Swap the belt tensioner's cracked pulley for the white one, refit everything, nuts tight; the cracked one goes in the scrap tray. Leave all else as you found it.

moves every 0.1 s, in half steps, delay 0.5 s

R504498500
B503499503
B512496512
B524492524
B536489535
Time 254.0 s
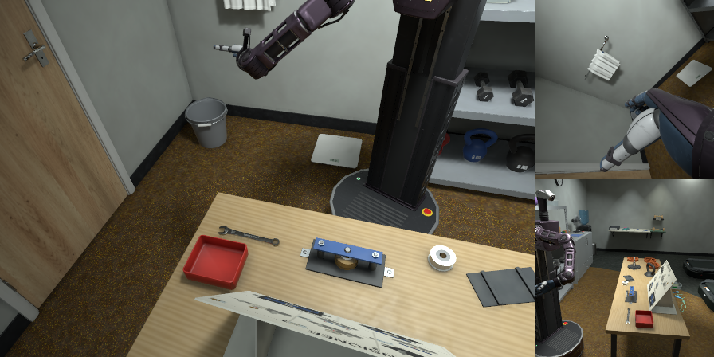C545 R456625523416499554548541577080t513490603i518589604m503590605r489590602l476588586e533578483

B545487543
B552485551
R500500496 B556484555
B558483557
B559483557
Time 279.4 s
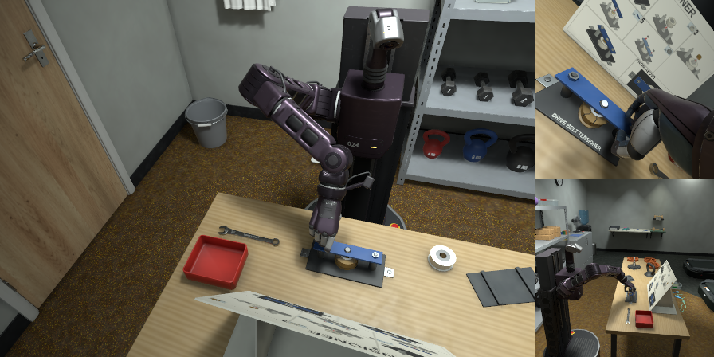C545 R521679370500600500469500405013t514521590i514558592m505537562r492533556l482533550e486615442

R493502550t490502500
R528500531t497501500
R546498505e527486486
R549498488e538488476
R554498481t501500500
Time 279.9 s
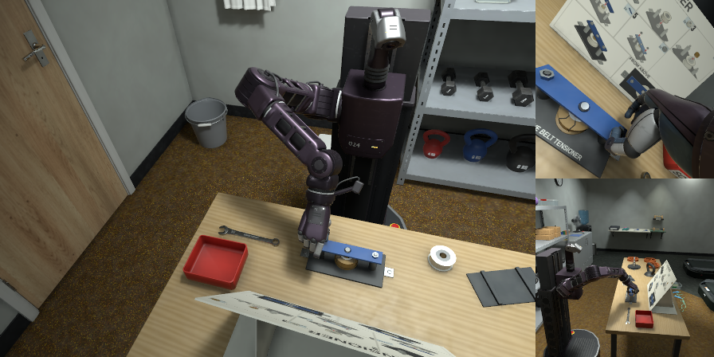C545 R512679371500600500469500405015t519519591i514558592m505537562r492533556l482533550e479616447

R539502463
R499500452i501496499
R468500471i500499500
R457498497
R457498513
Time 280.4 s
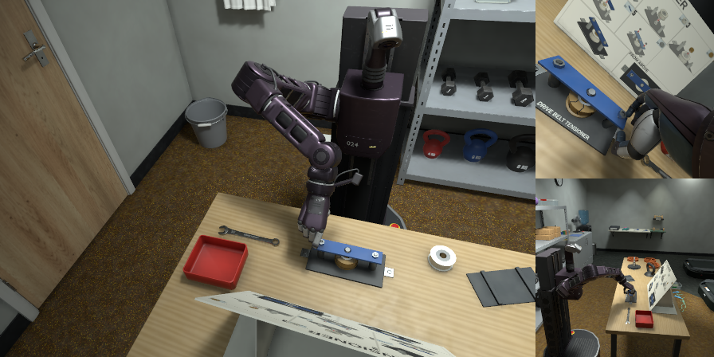C545 R518678375501600499468500405016t513521591i513563593m505537562r492533556l482533550e484614445

R462498516
R487500518t494502499
R520502517t493504498
R533500511t497502499
Rt499500500
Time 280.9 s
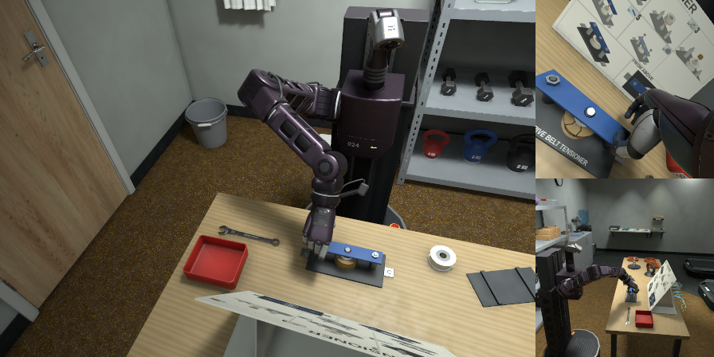C545 R516679368501600500469500405014t519520591i514557592m505537562r492533556l482533550e482617444

hold
hold
Rt501500500
hold
hold
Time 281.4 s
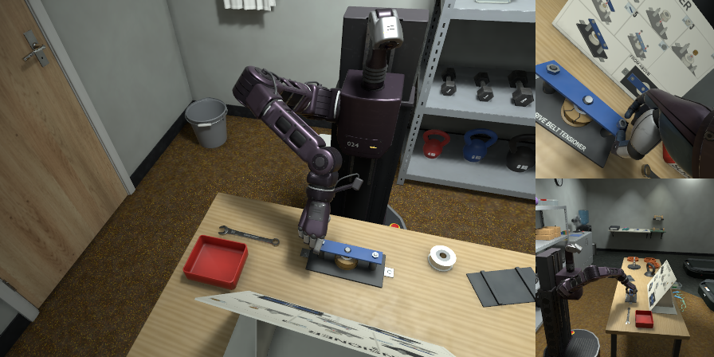C545 R516679372500600500469500405013t513522590i514557592m505537562r492533556l482533550e482616445

R489500519
R479498534e478490531
R500498523
R531498500
R548500487
R552500480i500499499
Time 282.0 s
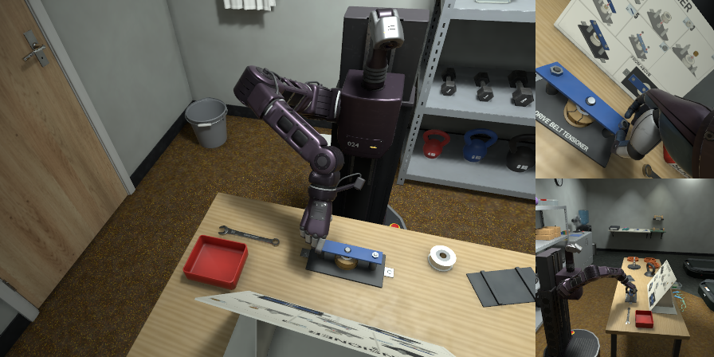C545 R516679372500600500469500405013t514521591i514557592m505537562r492533556l482533550e480616447

R534502464
R498498454
R470500472
R459500498
R457498513
